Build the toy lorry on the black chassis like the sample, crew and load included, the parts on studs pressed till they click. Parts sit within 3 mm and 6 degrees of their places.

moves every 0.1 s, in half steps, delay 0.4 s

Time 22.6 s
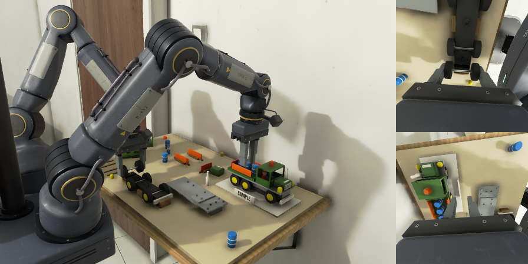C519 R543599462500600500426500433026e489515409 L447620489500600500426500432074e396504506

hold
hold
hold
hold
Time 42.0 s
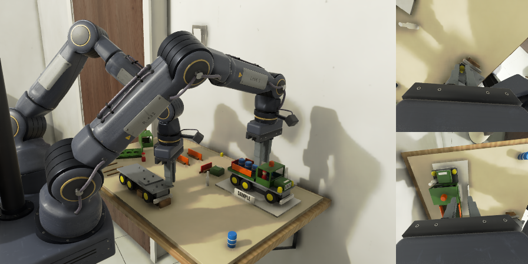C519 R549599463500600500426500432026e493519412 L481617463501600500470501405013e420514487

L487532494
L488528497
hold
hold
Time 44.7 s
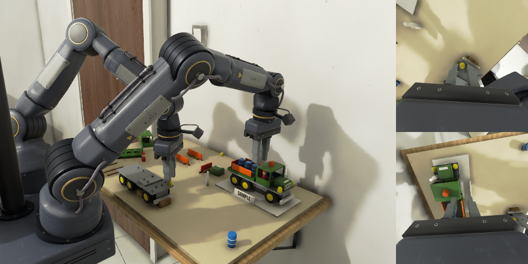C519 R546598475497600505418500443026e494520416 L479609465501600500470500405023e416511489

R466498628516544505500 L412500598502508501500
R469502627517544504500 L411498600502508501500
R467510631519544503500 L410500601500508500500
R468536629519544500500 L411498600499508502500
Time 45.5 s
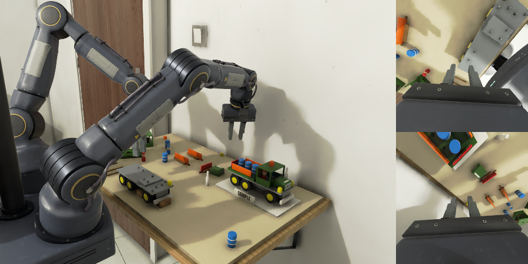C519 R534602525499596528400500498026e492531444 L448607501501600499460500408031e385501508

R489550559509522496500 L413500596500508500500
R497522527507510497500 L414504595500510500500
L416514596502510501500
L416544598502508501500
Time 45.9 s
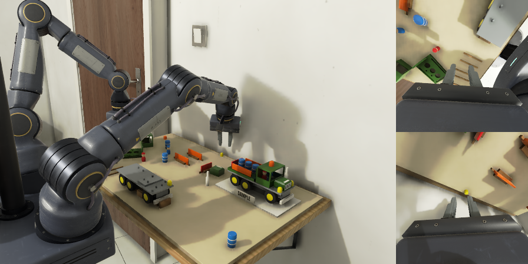C519 R528621550510592537404499527026e487544460 L427607525501600500454500411031e368500511

L420568592502508501500
L437568569
R499500497 L457554546502504501500
L482528521
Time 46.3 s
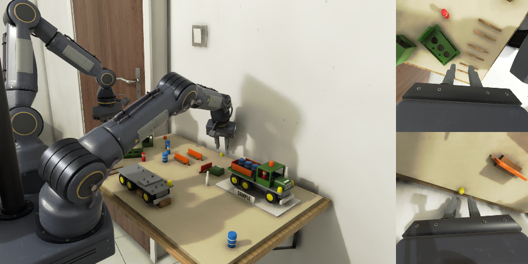C519 R527622552512591539405500530026e486546463 L410613545501600499449500414031e361501512

hold
hold
hold
L499498497
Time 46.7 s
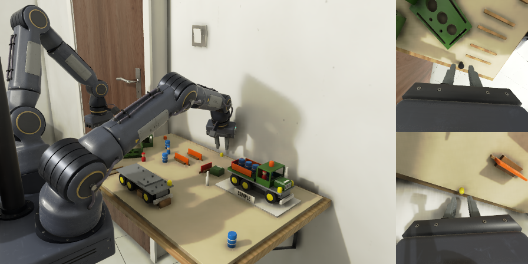C519 R527623552512591539404500530026e486546463 L402623554500600500446500416031e363504520

hold
R500500496 L500498496
hold
L502498497
hold
R499498497
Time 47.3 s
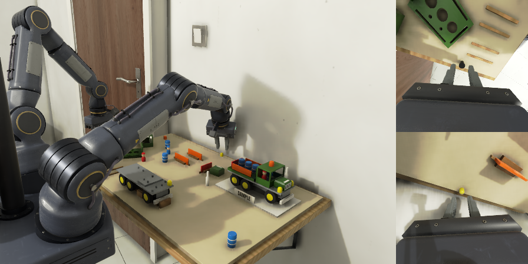C519 R527623552512591539404500530026e486546462 L402623554500600500447500415031e364504520

R499500497
R498510499500502500500
R496522500
R496530500
R499528497500500500474
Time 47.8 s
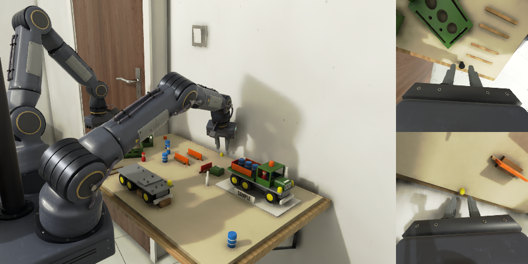C519 R528623552512591539404500530026e486546462 L402623553500600500447500416031e364504520

R500516496
R499504497
hold
hold
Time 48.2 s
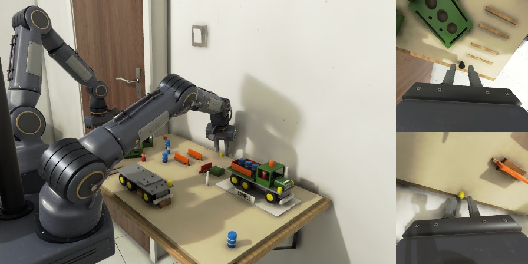C519 R527628552512591539405500530026e486549463 L402623553500600500447500416031e364504520

hold
hold
R495488492501498498500
R488476481501494498500
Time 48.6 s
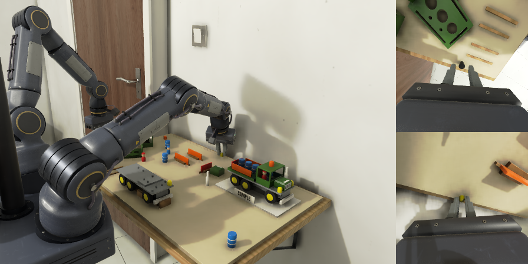C519 R527629552512591539405500530013e486549463 L402623553500600500447500416031e364504520

R472454451500486500500
R455440422499476502500
R440428400499470502500
R433430389499466502500
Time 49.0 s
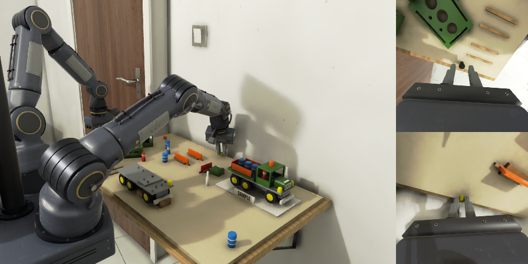C519 R526626550512591539404501528013e486546462 L402623553500600500447500416031e364504520

R429432381500464500500
R429442381499464502500
R429460381499464502500
R429480381499464502500
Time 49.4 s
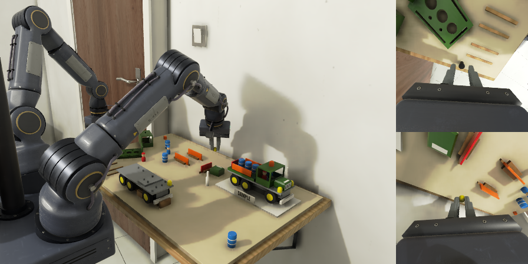C519 R514613529503591541400501507013e487525443 L402623553500600500447500416031e364504520

R429492381499464502500
R429496381499464502500
R429500381499464502500
R430502382499464502500
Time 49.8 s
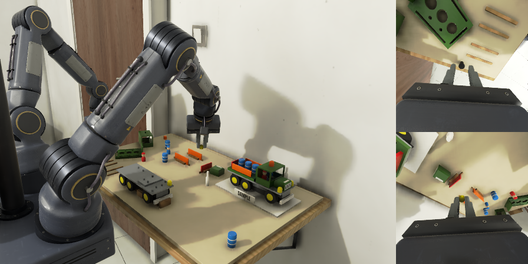C519 R499606505493591540402501482013e484512420 L402623553500600500447500416031e364504520

R429506381499462502500
R429512381500462500500
R430518382500464500500
R437520391499468502500
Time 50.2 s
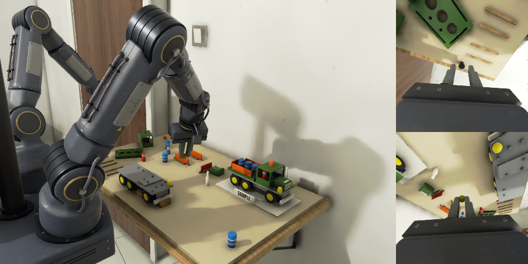C519 R485606481483591537409500458013e478506401 L402623553500600500447500416031e364504520

R449516416499474502500
R465510443499482502500
R483504470
R493502489500496500500
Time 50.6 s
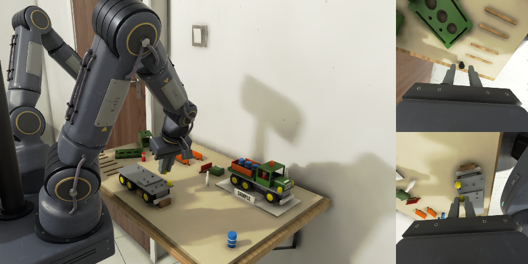C519 R473609461476591533421501439013e467502388 L402623553500600500447500416031e364504520

hold
hold
hold
hold
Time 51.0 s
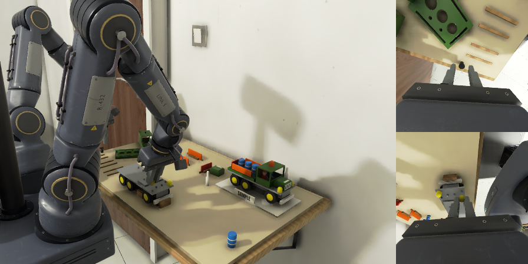C519 R469611453472591530426500433013e462501385 L402623553500600500447500416031e364505520

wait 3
R498510499
R498520499
R498522499
R500520500
R498516499
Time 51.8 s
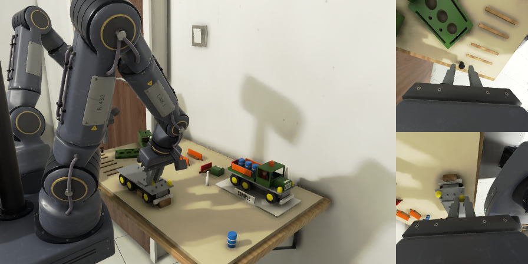C519 R469611453473591530426500432013e463501386 L402623553500600500447500416031e364504520

R498514499
hold
hold
R498508499
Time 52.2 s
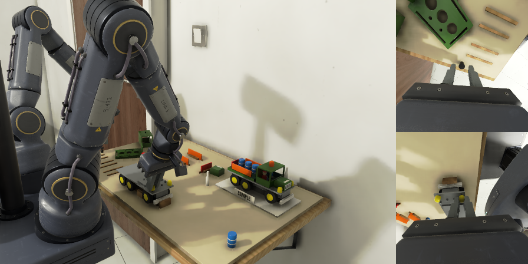C519 R469615453472591530426500432013e467503387 L402623553500600500446500416031e364504520

hold
hold
R499514502
R500522504
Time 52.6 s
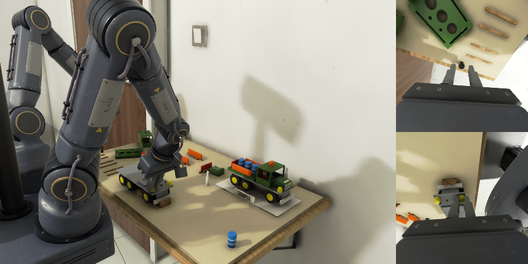C519 R469616453472591530426500432013e468503387 L402623553500600500447500416031e364505520

R500526504
R498528506
hold
hold
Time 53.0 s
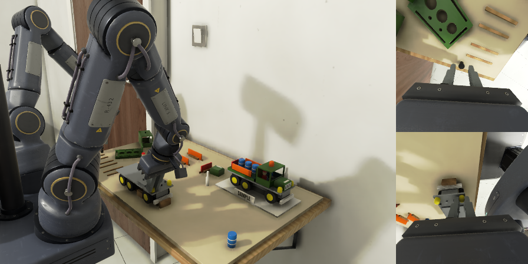C519 R469617453472591530426500432013e469503388 L402623553500600500446500416031e364504520

hold
R499514502
R498504499
R498498499
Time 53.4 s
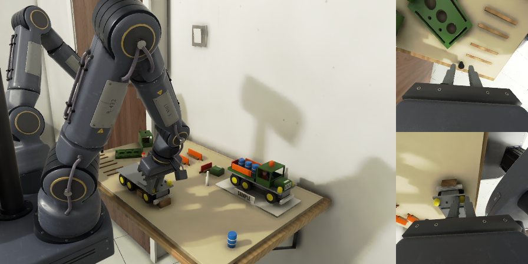C519 R469617453472591530426500432013e470504388 L402623553500600500446500416031e364505520

R499492497
R499490497
hold
R498494499
hold
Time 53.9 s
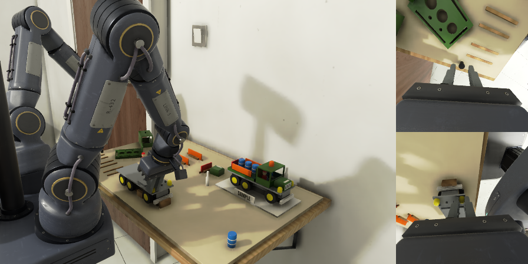C519 R469617453472591530426500432013e469503388 L402623553500600500447500415031e364505520

hold
hold
R499502497
R499506497500500500510
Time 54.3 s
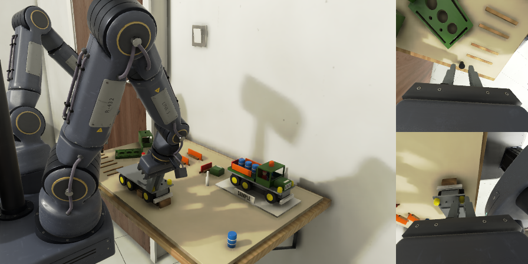C519 R469616453472591530426500432013e468503387 L402623553500600500447500416031e364504520

R499506497
hold
hold
hold
hold
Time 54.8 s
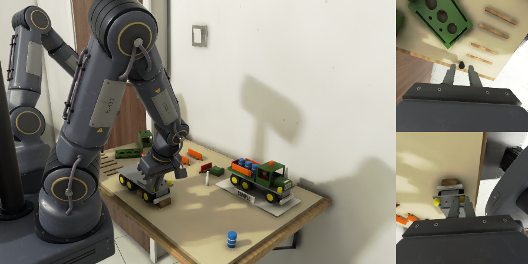C519 R469617453472591530426500432013e469503388 L402623553500600500447500416031e364504520

R498496499
R500476500
R505456503498500499500
R523446519493500493500
R546454536487500487503
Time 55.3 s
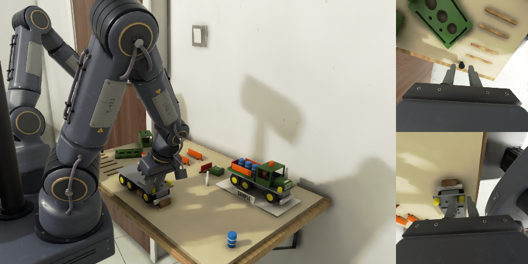C519 R469617453472591530426500432023e469503387 L402623553500600500447500416031e364504520

R574474559479500482500
R593492573475500477500
R604502583472500473500
R605504581471502472500
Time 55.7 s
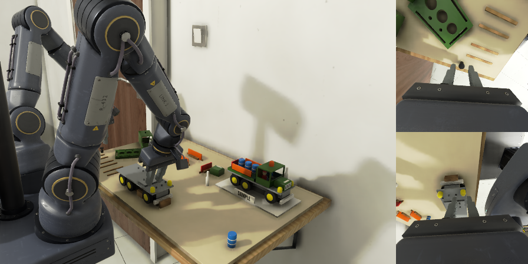C519 R474607457477594525426500432023e464501387 L402623553500600500447500415031e364504520

R603512580471502472500
R598524577472500473500
R576536560480500480500e542552598
R550540537487500487500
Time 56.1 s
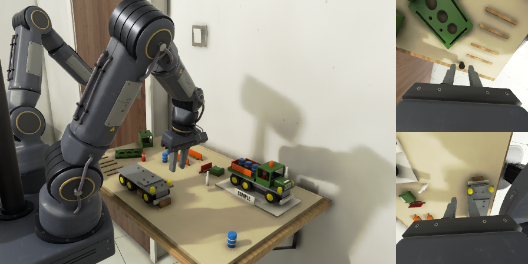C519 R491607471491599509426500432026e480508404 L402623553500600500447500416031e364504520

R525528516494500491500
hold
hold
hold
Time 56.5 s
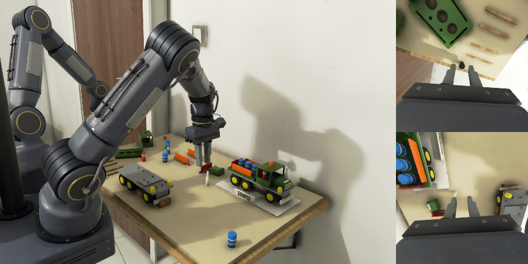C519 R509612486507599491426499433026e489518424 L402623553500600500446500416031e364504520

R500512500
R500526500
R500548500
R498562499
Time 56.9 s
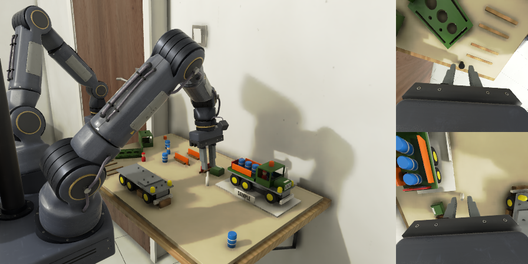C519 R511615487510599490426500433026e489518426 L402623553500600500447500416031e364504520

R498558499
R498538499502498501475
R498518499
R499506497500500500500
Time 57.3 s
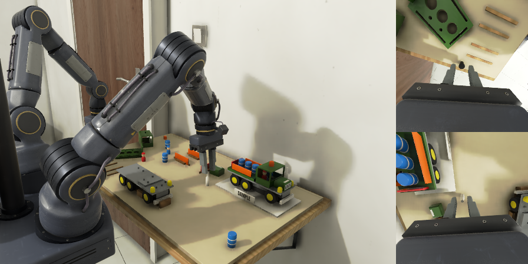C519 R511623487510599490426500433026e491522429 L402623553500600500447500415031e364504520

hold
hold
hold
R498496499
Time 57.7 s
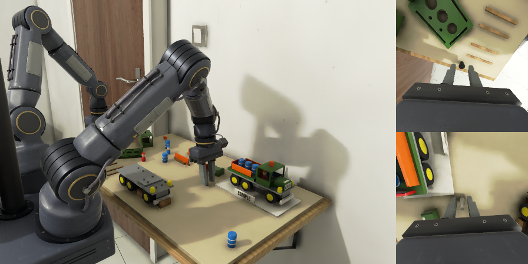C519 R511629487509599490426500432026e493524431 L402623553500600500447500416031e364504520

R498488499
R495476497
R476456485
R451440469
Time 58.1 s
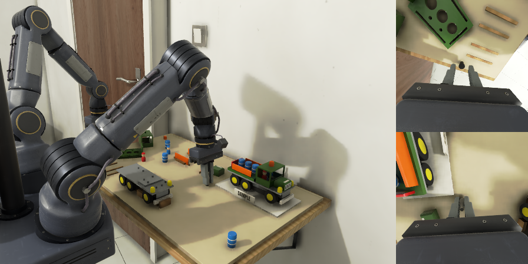C519 R511629487509599490426500433010e493524431 L402623553500600500447500416031e364504520

R420432451
R398436437
R388452431
R391470433
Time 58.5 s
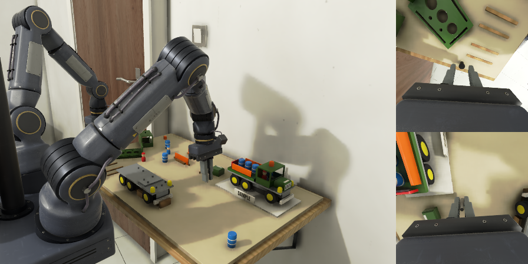C519 R508623485509599490426500432010e489518426 L402623553500600500447500416031e364504520

R411484446
R444494465
R471500482
hold
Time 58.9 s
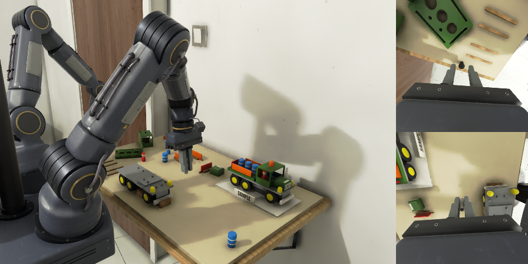C519 R487611473510599490426501432010e477506414 L402623553500600500447500416031e364504520

R497500498
hold
hold
hold
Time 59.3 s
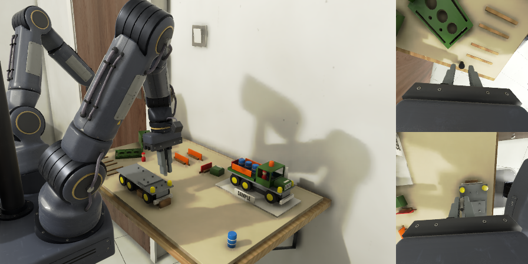C519 R477610467509599490426500432010e474504411 L402623553500600500447500416031e364504520

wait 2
R502508497
R504516493
R502520494
R500518496
R498516499
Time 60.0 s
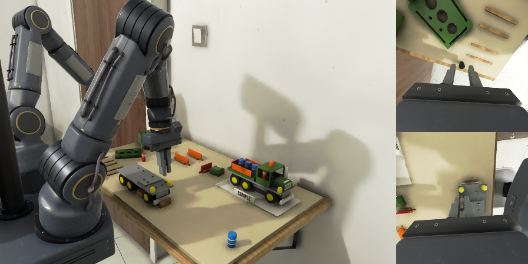C519 R477611466509599490426500432010e474504411 L402623553500600500447500416031e364504520

R498514499
hold
hold
hold
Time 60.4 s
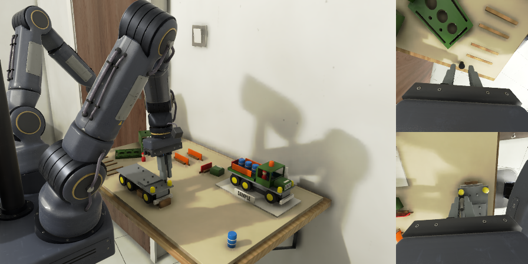C519 R478615466509599490426500433010e476505413 L402623553500600500447500416031e364504520

R499510494
R495518492
R493524489
R493528489
R491528487
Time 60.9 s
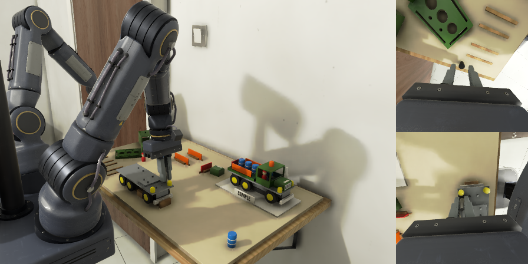C519 R478616466509599490426500432010e476506413 L402623553500600500447500416031e364504520

hold
hold
R495516492
R497506493
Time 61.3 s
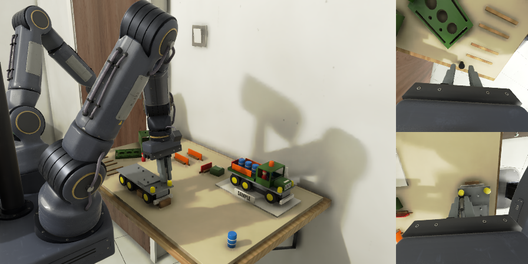C519 R478616466511599491426502432010e476505413 L402623553500600500447500415031e364504520

R498498496
R499494497
R499490497
hold
R499492497
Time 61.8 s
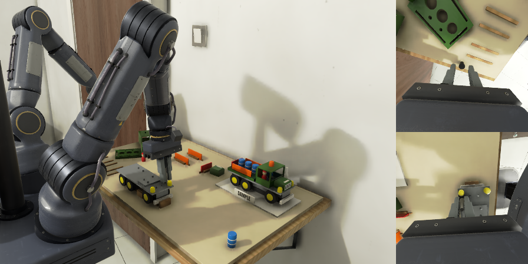C519 R478616466509599490426500433010e476506413 L402623553500600500447500415031e364505520

hold
hold
hold
R501502498
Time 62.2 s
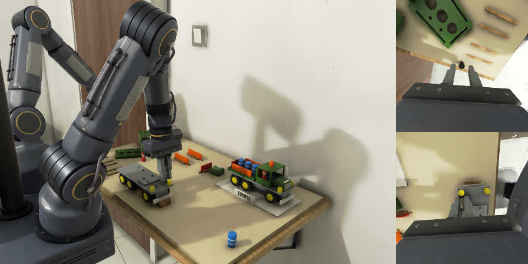C519 R478615466509599490426500433010e475505413 L402623553500600500446500416031e364504520

R501506498500500500510
hold
R499502497
hold
hold
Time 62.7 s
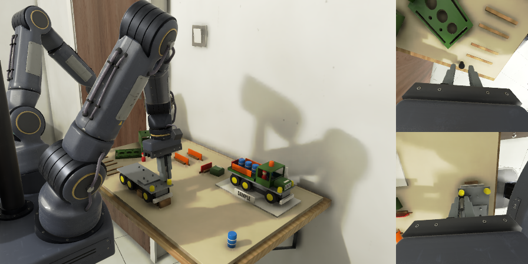C519 R478615466509599490426500432010e476505413 L402623553500600500447500416031e364504520

hold
R498496499500500500530
R498478499
R500454500
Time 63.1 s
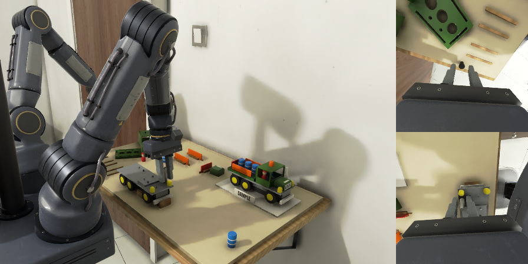C519 R478616466509599490426500433020e476506413 L402623553500600500447500416031e364504520

R500428500
R507414504502500501500
R523432524505498503500
R547468546506496506500
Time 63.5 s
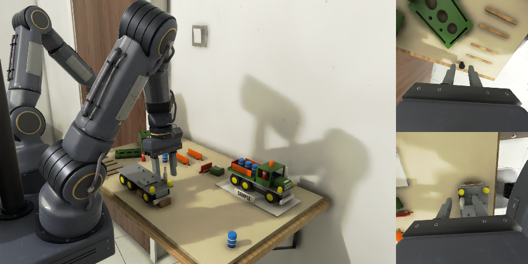C519 R478611466509599490426500433050e474504411 L402623553500600500447500416031e364504520

R571500571508492510500
R586518588511492512500e568544557
R592538594513492513500
R592552594514492511500
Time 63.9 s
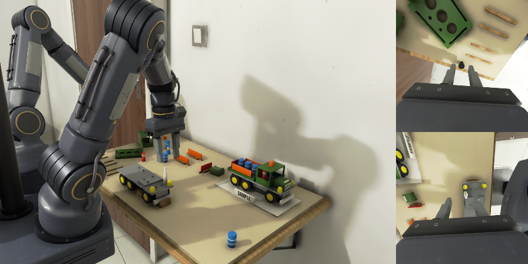C519 R482598471507599493427500431050e472503406 L402623553500600500447500415031e364504520

R593560597514492511500
R591562596512492510500
R581562585512492510500
R566558568509494508500
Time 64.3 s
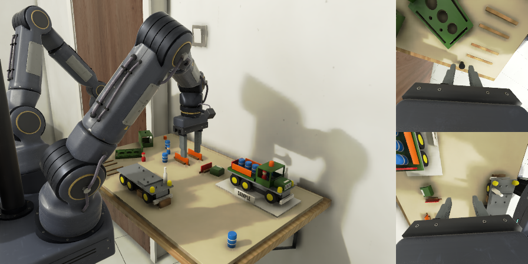C519 R503606492497600502432499427050e486514420 L402623553500600500447500416031e364504520

R541544543507496504500
R516530520
R504512505503500499500
R500504500
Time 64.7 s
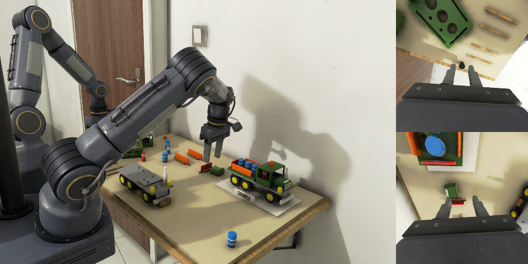C519 R517618507490599507435499424050e498532434 L402623553500600500447500416031e364504520

hold
hold
R497512501
R495526504
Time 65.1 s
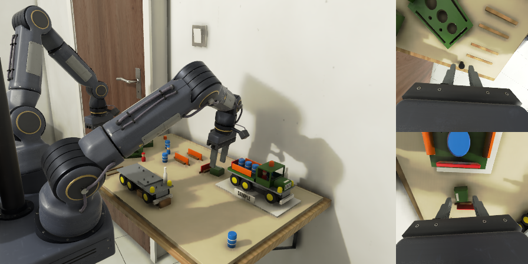C519 R520622510489599509436500423050e500536436 L402623553500600500447500416031e364504520

R496534502
R498530499500500500460
R499518497500500500460
R498506499500500500460
